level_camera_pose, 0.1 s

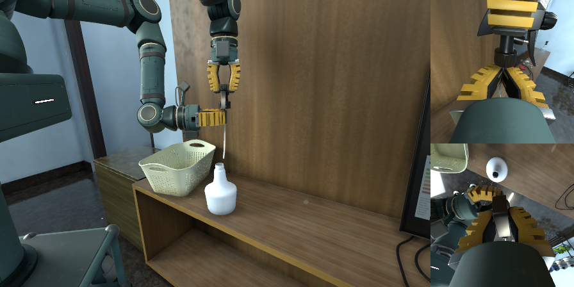R 23 31 621, -4 99 -9, 99 3 -11, 18. L 14 107 617, 100 3 -6, -6 0 -100, 0. Camera 411, -2 28 96, 100 6 0
R506508405496599491599503489018 L503527404600503494494500400000

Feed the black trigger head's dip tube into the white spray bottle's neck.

R506508405496599491599503489007 L503526404600502495495500400018
